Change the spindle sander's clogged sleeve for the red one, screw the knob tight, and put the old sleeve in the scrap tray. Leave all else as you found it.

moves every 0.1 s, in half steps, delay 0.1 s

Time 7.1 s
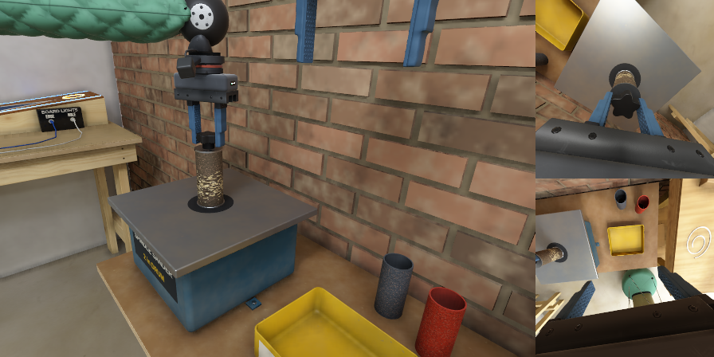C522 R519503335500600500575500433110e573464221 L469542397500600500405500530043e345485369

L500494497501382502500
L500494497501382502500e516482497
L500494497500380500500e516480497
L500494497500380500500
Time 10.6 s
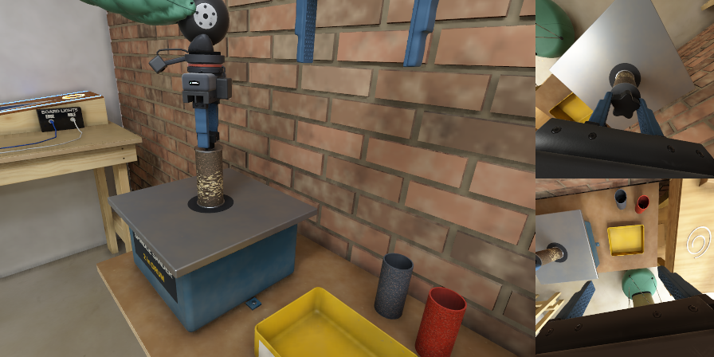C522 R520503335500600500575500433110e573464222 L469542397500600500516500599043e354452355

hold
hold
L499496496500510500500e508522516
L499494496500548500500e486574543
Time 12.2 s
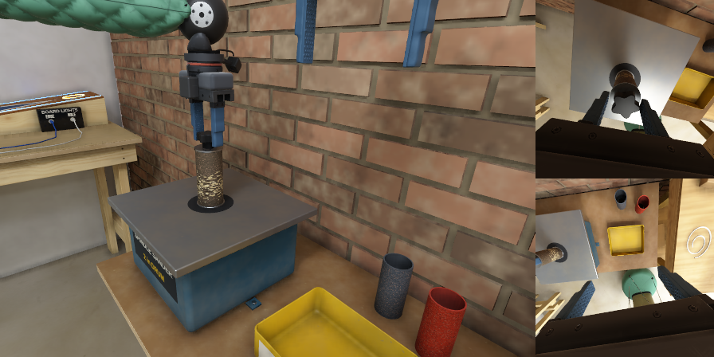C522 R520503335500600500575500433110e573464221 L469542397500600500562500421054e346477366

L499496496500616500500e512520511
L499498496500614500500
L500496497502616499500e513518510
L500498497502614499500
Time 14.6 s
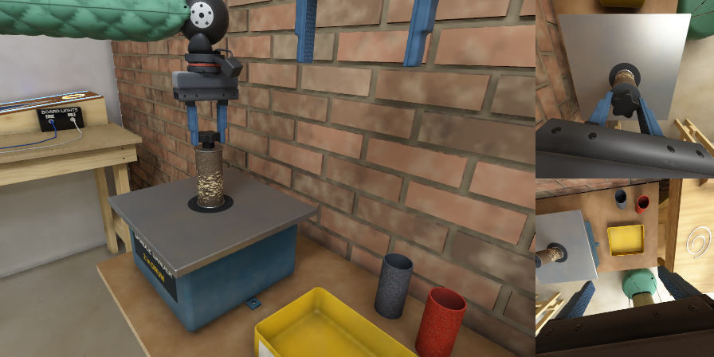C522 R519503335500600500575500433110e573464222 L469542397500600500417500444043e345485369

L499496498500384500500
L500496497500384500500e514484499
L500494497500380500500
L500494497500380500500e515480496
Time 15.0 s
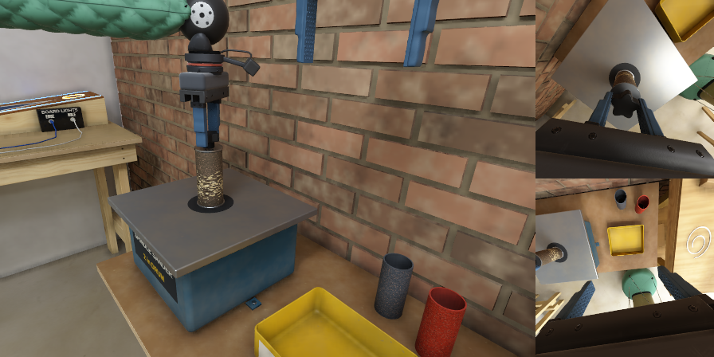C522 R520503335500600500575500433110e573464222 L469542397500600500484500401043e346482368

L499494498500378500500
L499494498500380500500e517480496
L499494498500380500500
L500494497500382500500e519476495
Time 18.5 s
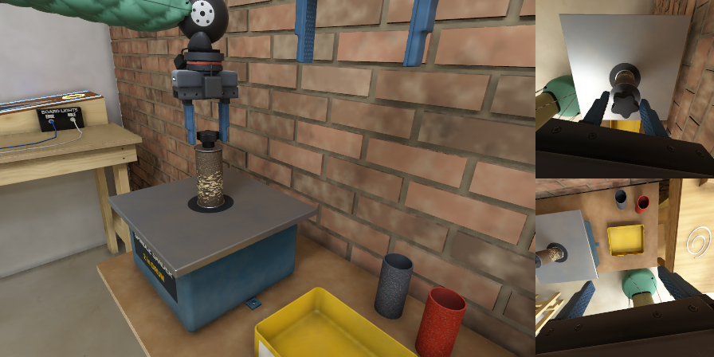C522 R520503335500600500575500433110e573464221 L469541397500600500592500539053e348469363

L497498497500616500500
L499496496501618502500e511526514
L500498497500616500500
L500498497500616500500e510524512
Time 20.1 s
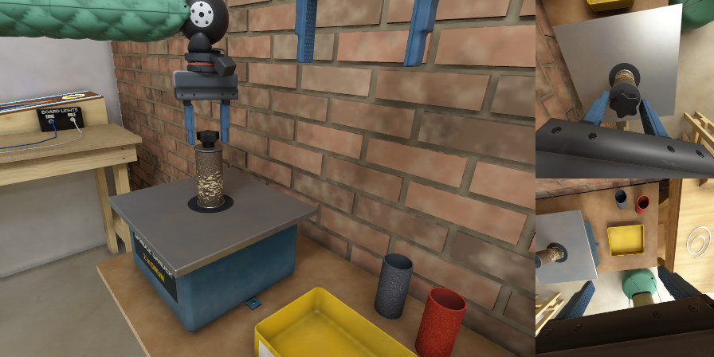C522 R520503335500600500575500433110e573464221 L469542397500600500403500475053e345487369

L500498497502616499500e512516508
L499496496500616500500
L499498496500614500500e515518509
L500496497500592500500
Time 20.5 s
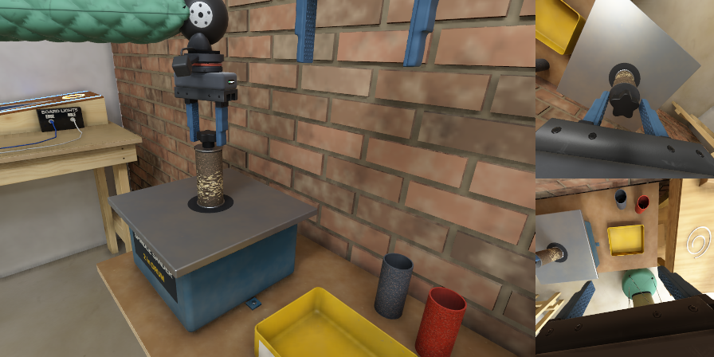C522 R519503335500600500575500433110e573464221 L469542397500600500416500554053e345490370

L500496497502556499481
L500496497500524500500
L500496497500508500500
hold
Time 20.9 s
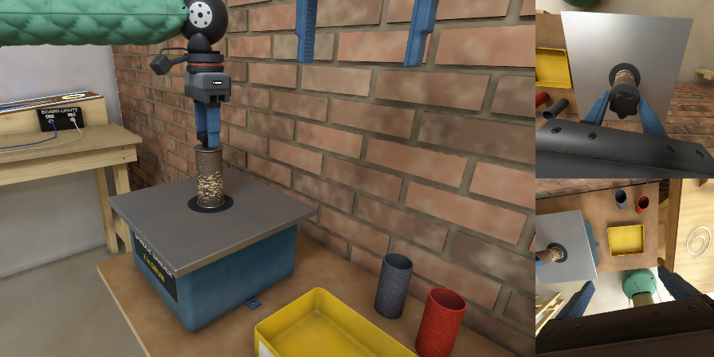C522 R520503335500600500575500433110e573464221 L469542397500600500449500586043e345492371

hold
L499496498500472500500e511494501
L499496498500428500500
L499496498500394500500e513488500
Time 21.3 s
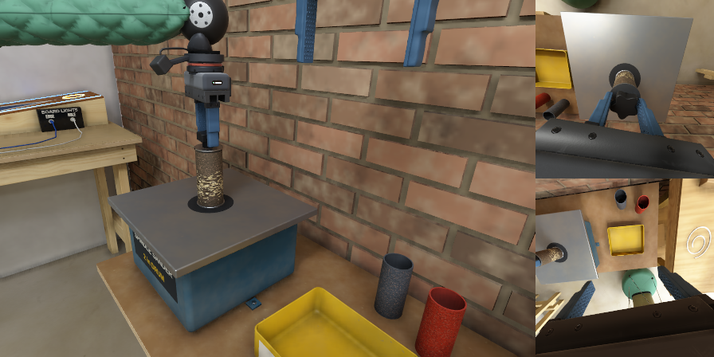C522 R520503335500600500575500433110e573464221 L469542397500600500445500583043e345491371

L499496498500384500500
L499494498500384500500e513488500
L499494498500384500500
L499494498500384500500e514484499
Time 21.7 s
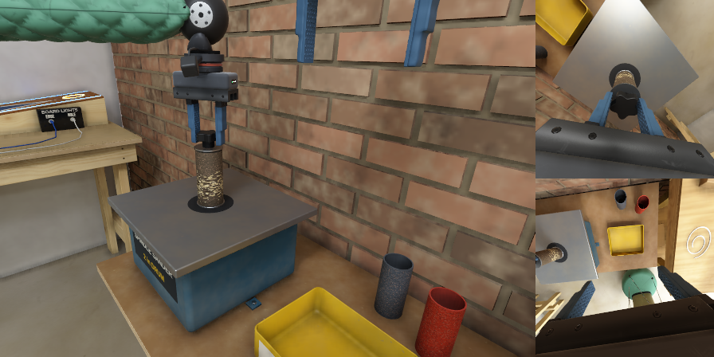C522 R520503335500600500575500433110e573464221 L469542397500600500402500522043e345489370

L499494498500384500500
L499494498500384500500e514484499
L499494498500384500500
L499494498500382500500e516480497
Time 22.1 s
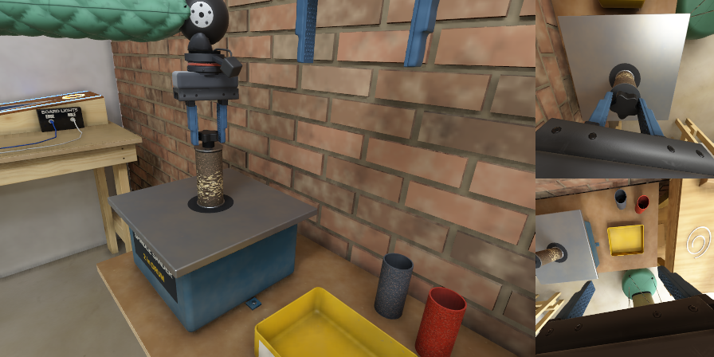C522 R520503335500600500575500433110e573464222 L469542397500600500417500445043e345485369

L499494498500386500500
L497494497500386500500e516482497
L497494497500384500500
L497492497500378500500e516482497
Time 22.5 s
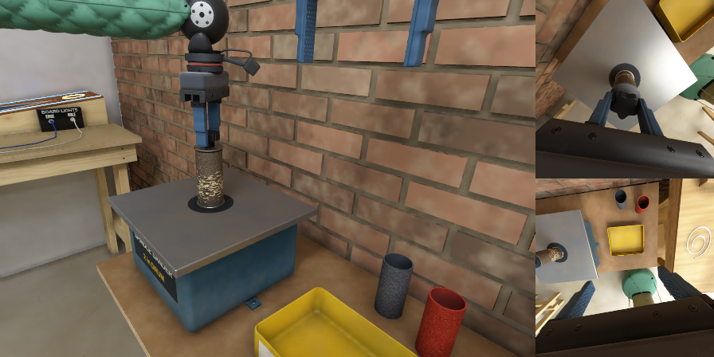C522 R520503335500600500575500433110e573464222 L469542397500600500483500402043e346482368

L497492497500378500500e517478496
L497492497500380500500e517478496
L497492497500380500500e519480498
L497492497500378500500e519482498
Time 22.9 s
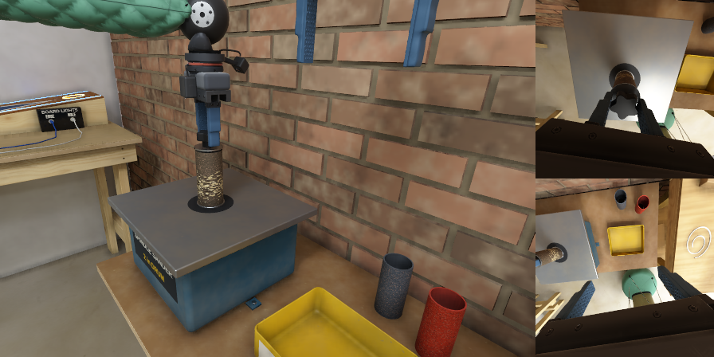C522 R520503335500600500575500433110e573464221 L469541397500600500562500422043e346477366

L497492497500378500500e519478495
L499492496500378500500e521476494
L499492496500378500500e521474494
L499492496500380500500e521474494
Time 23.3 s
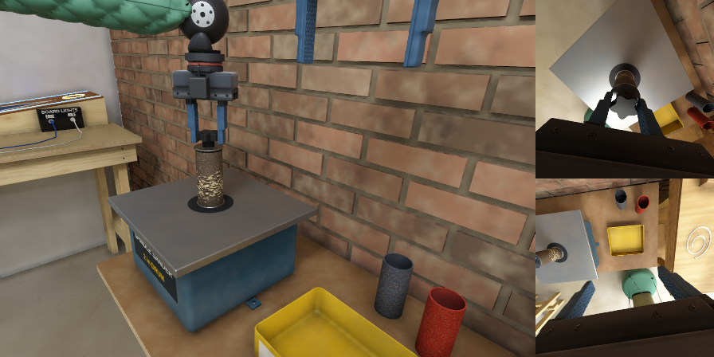C522 R520503335500600500575500433110e573464221 L469541397500600500600500496043e347472364

L499492496500378500500e522474492
L499492496500388500500e522474492
L499492496500426500500
L500492497500470500500
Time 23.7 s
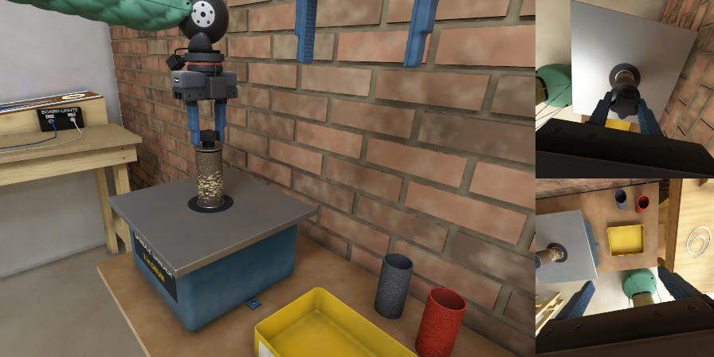C522 R520503335500600500575500433110e573464221 L469541397500600500570500571043e348466362

L500492497500494500500
hold
L500492497500500500511
hold
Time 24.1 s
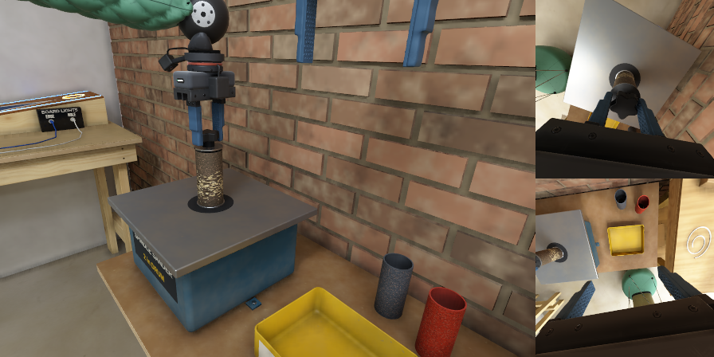C522 R519503335500600500575500433110e573464221 L469541397500600500560500580043e349465361

hold
hold
L500498497500508500500
L500498497500546500500
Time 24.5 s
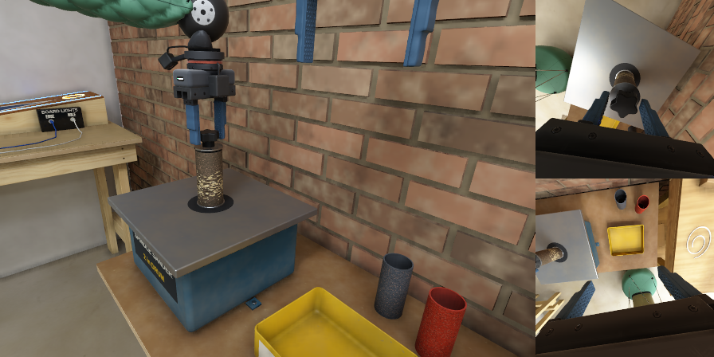C522 R520503335500600500575500433110e573464221 L469541397500600500561500580054e349465361

L499496496500590500500e508528516
L497496497500616500500
L500496497500620500500e508532516
L500500497500620500500
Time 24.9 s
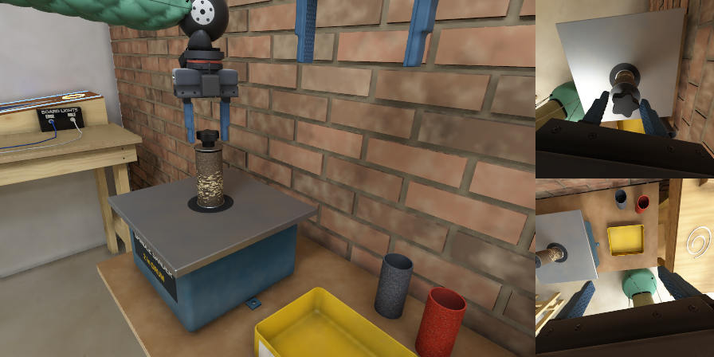C522 R520503335500600500575500433110e573464222 L469541397500600500596500529054e347469363

L500496497500620500500e511526514
L500496497500618500500
L499496496500618500500e510524512
L499500496500620500500
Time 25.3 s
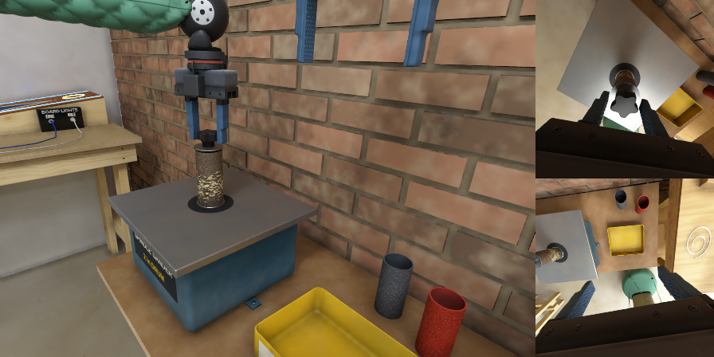C522 R520503335500600500575500433110e573464221 L469541397500600500585500447054e347475365

L500496497502620499500e510524512
L500496497500618500500
L500496497500616500500e515520511
L500498497500614500500
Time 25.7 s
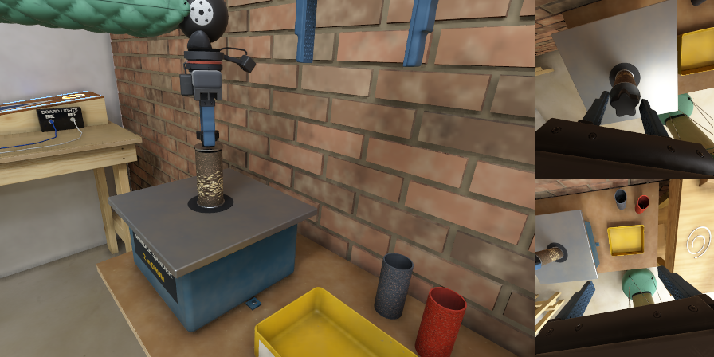C522 R519503335500600500575500433110e573464221 L469541397500600500517500401054e346480367

L500496497502616499500e510520510
L497498497500614500500
L499496496500616500500e513518510
L500498497500612500500
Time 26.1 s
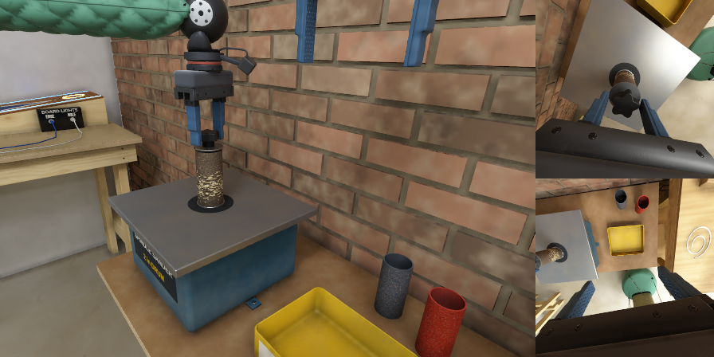C522 R520503335500600500575500433110e573464221 L469541397500600500439500420054e345484368

L502496496502614499500e515516509
L500498497502616499500
L500494497502614499500e515516509
L500498497501612502500
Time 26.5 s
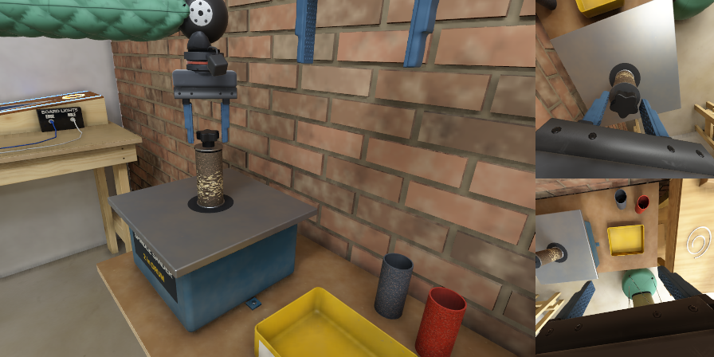C522 R520503335500600500575500433110e573464221 L469541397500600500401500489054e345487369

L500496497500614500500e515516509
L500498497500616500500
L499496498500602500500e511514507
L499498496500572500500
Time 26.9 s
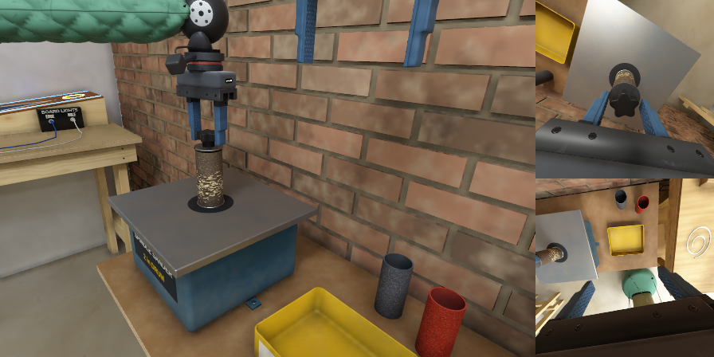C522 R520503335500600500575500433110e573464221 L469541397500600500423500564054e345490370

L499496496502544499480
hold
L500496497500504500500
hold
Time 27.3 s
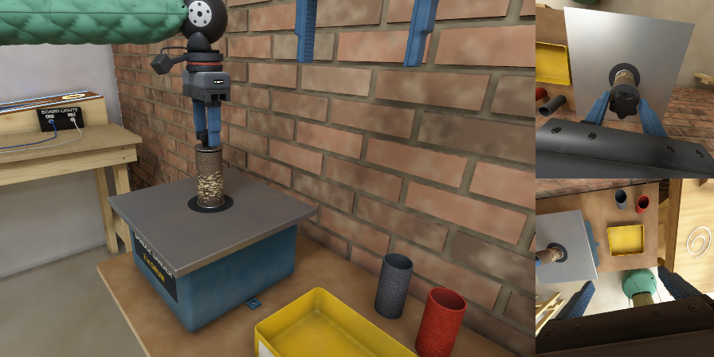C522 R520503335500600500575500433110e573464221 L469541397500600500443500582043e345491371

hold
hold
L499496498500482500500
L499496498500442500500e514492501
L499496498500404500500
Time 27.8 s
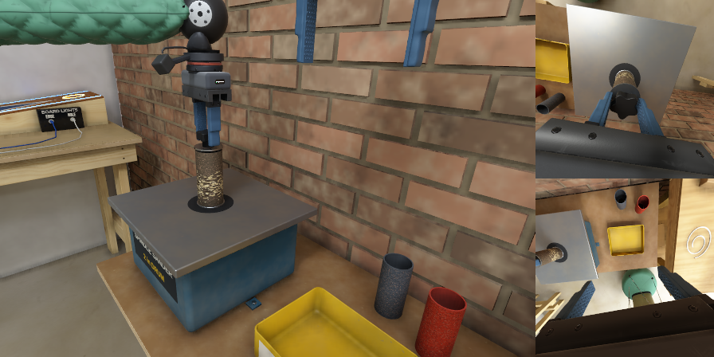C522 R520503335500600500575500433110e573464221 L469541397500600500436500577043e345491371

L500496500500388500500e516486500
L500496500500382500500
L500496500500384500500e514486499
L499494498500382500500
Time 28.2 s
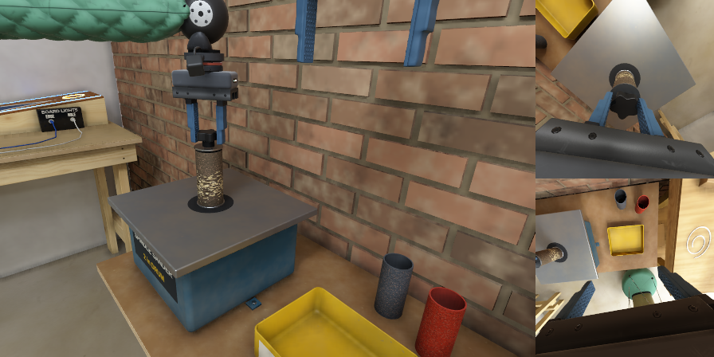C522 R520503335500600500575500433110e573464222 L469541397500600500401500511043e345488370

L499494498500384500500e514486499
L499494498500384500500
L499494498500384500500e514484499
L497494500500382500500
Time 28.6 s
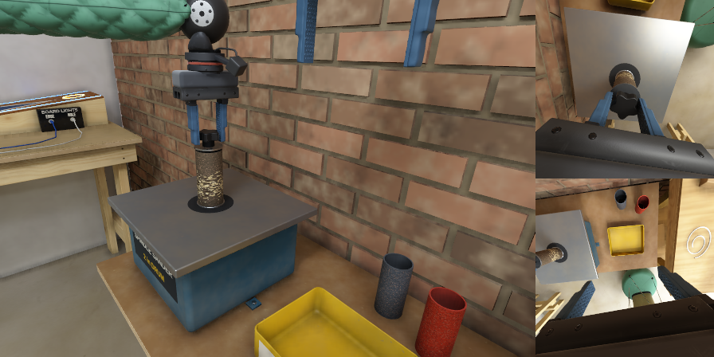C522 R520503335500600500575500433110e573464222 L469541397500600500423500436043e345485369

L497494500500382500500e514484499
L497494500500384500500e513482497
L497494497500384500500
L497494497500380500500e516482497
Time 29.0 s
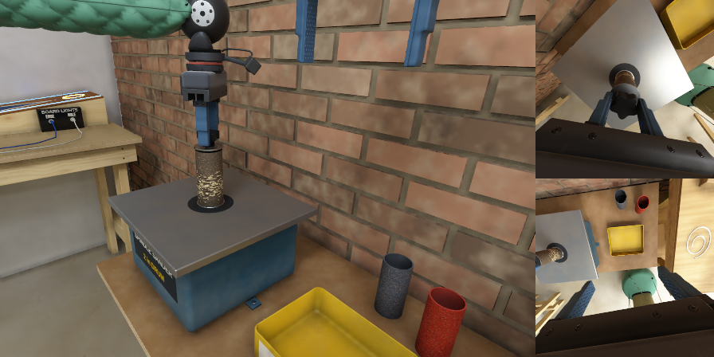C522 R520503335500600500575500433110e573464222 L469541397500600500484500401043e346482368

L497494497500378500500
L497494497500378500500e517478496
L497492497500380500500
L497492497500378500500e516476494
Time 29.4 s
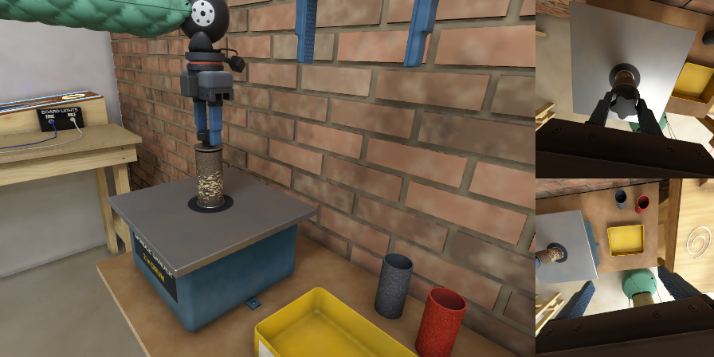C522 R520503335500600500575500433110e573464221 L469541397500600500572500430043e346478366

L497492497500380500500e519476495
L499492496500376500500e521474494
L499492496500376500500e521476494
L499492496500378500500e521476494
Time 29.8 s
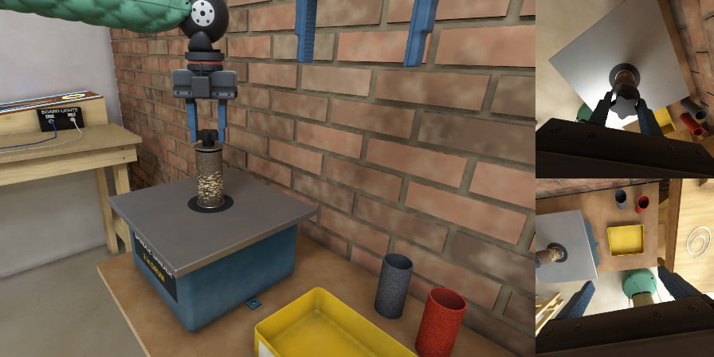C522 R520503335500600500575500433110e573464221 L469541397500600500600500507043e347472364

L499492496500378500500e522472492
L499492496500380500500e522472492
L499492496500414500500
L499492496500458500500
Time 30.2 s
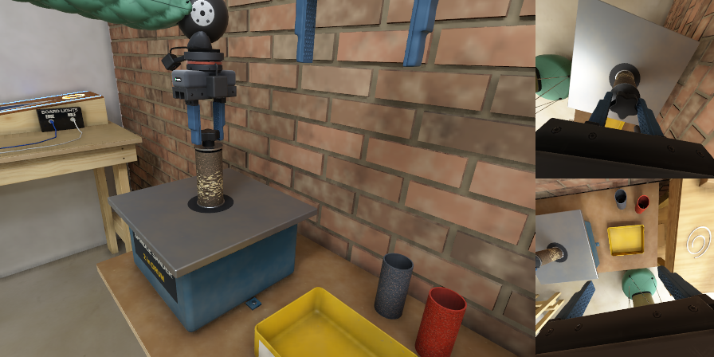C522 R520503335500600500575500433110e573464221 L469541397500600500561500579043e348466362

hold
hold
L499496496
hold
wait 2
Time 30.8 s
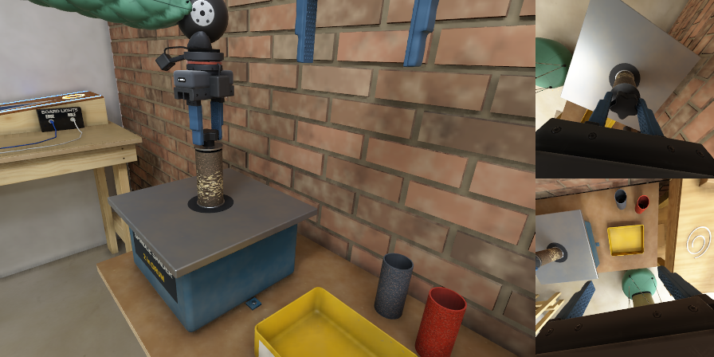C522 R520503335500600500575500433110e573464221 L469541397500600500554500584043e348465361

hold
L499496496500500500511
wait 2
L500496497
L502496499500524500500
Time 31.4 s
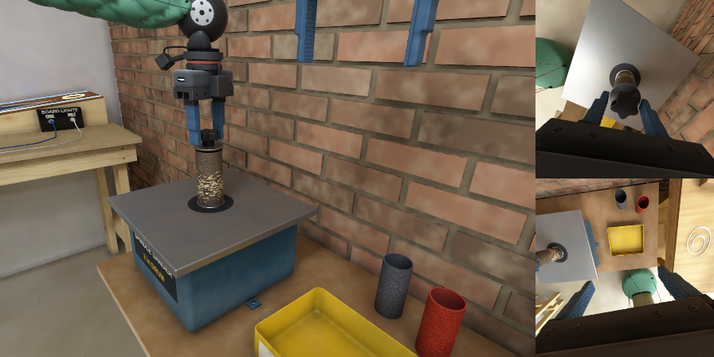C522 R519503335500600500575500433110e573464221 L469541397500600500554500584054e348465361

L502496499500568500500e514522514
L500496497500602500500
L500494497500618500500e510532518
L500496497500618500500
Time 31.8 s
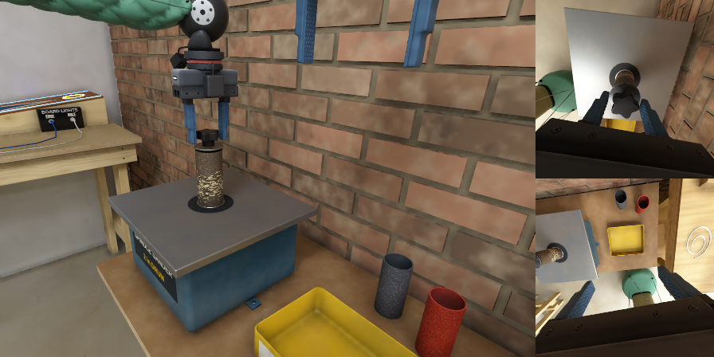C522 R520503335500600500575500433110e573464222 L469541397500600500588500547054e348468363

L499496496500618500500e510528515
L499498496500620500500
L500496497502620499500e511526514
L500498497502622499500
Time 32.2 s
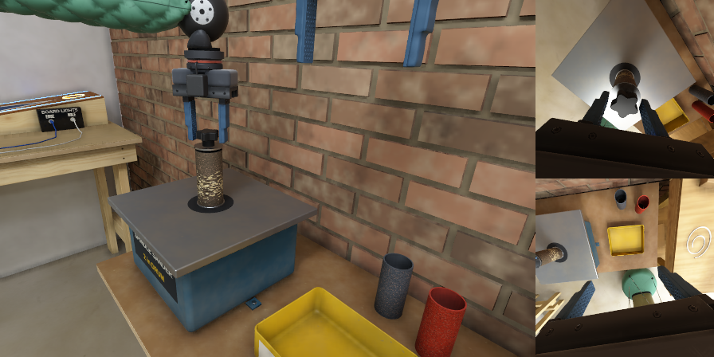C522 R520503335500600500575500433110e573464221 L469540397500600500594500465054e347474365

L500496497500620500500e513524513
L500498497501622502500
L500496497501618502500e515520511
L499496496500618500500
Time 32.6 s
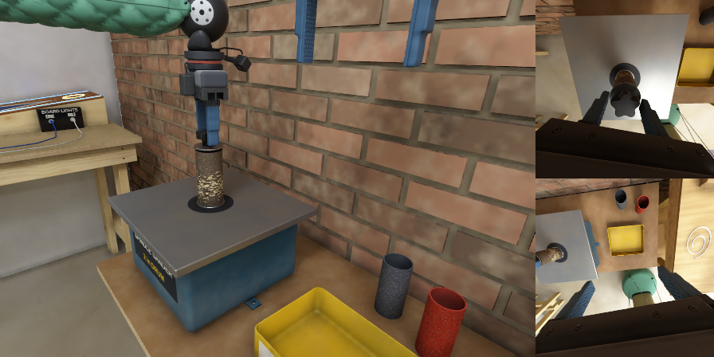C522 R520503335500600500575500433110e573464221 L469541397500600500536500407054e346479367

L500496497500616500500e510520510
L500498497500614500500
L500496497500614500500e513518510
L500498497500616500500
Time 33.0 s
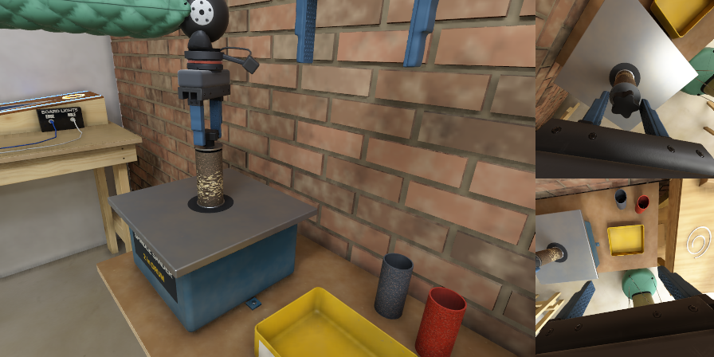C522 R520503335500600500575500433110e573464221 L469541397500600500456500410054e346483368

L500496497502614499500e512516508
L499498496500616500500
L499494496500616500500e512518508
L500496497500614500500e512516508
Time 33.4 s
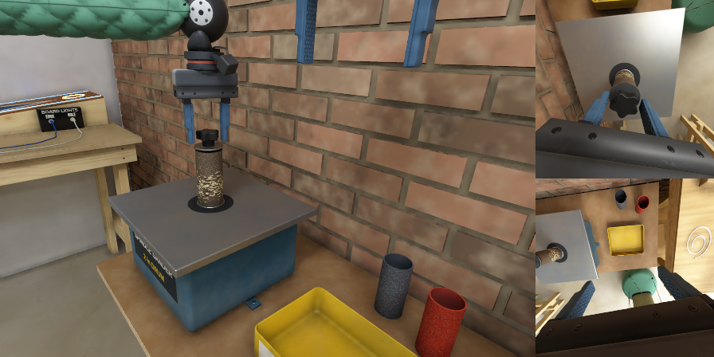C522 R520503335500600500575500433110e573464221 L469541397500600500405500470054e345486369

L500498497502614499500
L500496497502616499500e512518508
L500498497500614500500
L500496497500590500500e514514507
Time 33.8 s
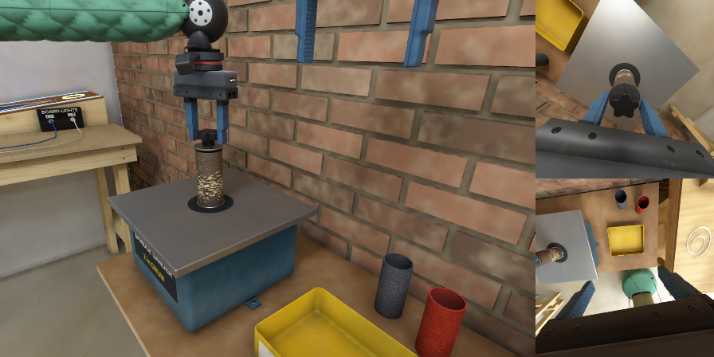C522 R520503335500600500575500433110e573464221 L469541397500600500412500548054e345489370

L500498497500558500480
L500496497500528500500
hold
hold
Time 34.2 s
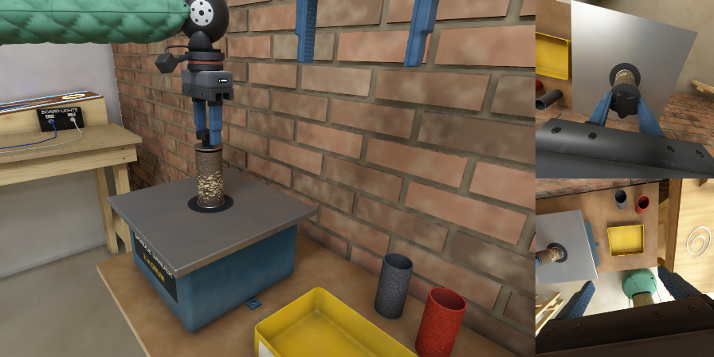C522 R520503335500600500575500433110e573464221 L469541397500600500436500577043e345491371

hold
L497496497500468500500e511494501
L497496497500424500500
L497496497500392500500e513488500
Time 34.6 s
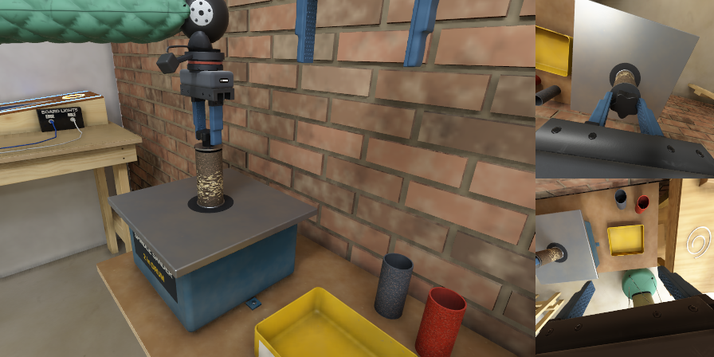C522 R520503335500600500575500433110e573464221 L469541397500600500426500567043e345491370

L497496497500384500500
L499496496500386500500e516488500
L499496496500384500500
L499494496500384500500e516488500
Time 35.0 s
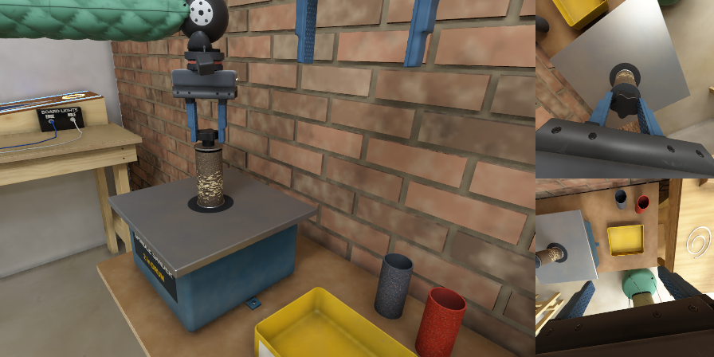C522 R520503335500600500575500433110e573464221 L469541397500600500400500494043e345488370

L499494496500382500500e514484499
L499494496500384500500
L499494496500386500500e517486499
L499494496500384500500
